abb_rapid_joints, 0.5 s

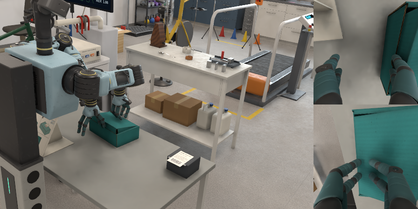R joints 86 2 -114 66 90 -64 -109, 518 16 102, 11 -1 -99, -99 9 -11, 15, tips 18 -17 131, 19 15 130, -19 14 130, -19 -17 131. L joints 94 16 -125 116 76 -58 -82, 322 34 90, 3 0 -100, 100 -9 3, 112, tips 19 66 131, 19 -66 131, -19 -66 131, -19 66 131. Torso joints 746. Base. Camera -728 -1196 968, 72 56 -41, 64 -77 7
T_ROB_R: MoveAbsJ [85.8,1.7,-114.3,65.6,90.0,-64.0,-108.9], vmax, fine, tool0;
T_ROB_R: g_MoveTo 15.2;
T_ROB_R: Set_thumb [18.4,-16.8,131.0];
T_ROB_R: Set_index [18.6,14.6,130.3];
T_ROB_R: Set_middle [-18.6,14.5,130.3];
T_ROB_R: Set_ring [-18.6,-17.0,131.5];
T_ROB_L: MoveAbsJ [94.3,15.8,-125.2,115.8,75.8,-57.9,-81.7], vmax, fine, tool0;
T_ROB_L: g_MoveTo 111.7;
T_ROB_L: Set_thumb [18.5,66.1,131.3];
T_ROB_L: Set_index [18.6,-66.3,130.9];
T_ROB_L: Set_middle [-18.6,-66.2,131.0];
T_ROB_L: Set_ring [-18.6,66.2,130.9];
Set_torso [746.2];
Set_base [0.0,0.0,0.0];

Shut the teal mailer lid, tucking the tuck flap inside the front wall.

T_ROB_R: MoveAbsJ [85.2,1.4,-114.7,65.6,89.6,-63.5,-108.3], vmax, fine, tool0;
T_ROB_R: g_MoveTo 26.0;
T_ROB_R: Set_index [18.6,25.4,133.2];
T_ROB_R: Set_middle [-18.6,25.3,133.2];
T_ROB_R: Set_ring [-18.6,-16.9,131.5];
T_ROB_L: MoveAbsJ [94.7,16.0,-125.2,117.7,74.9,-58.4,-79.8], vmax, fine, tool0;
T_ROB_L: Set_thumb [18.5,67.5,130.4];
T_ROB_L: Set_index [18.6,-66.2,131.0];
T_ROB_L: Set_middle [-18.6,-66.1,131.1];
T_ROB_L: Set_ring [-18.6,67.0,131.1];
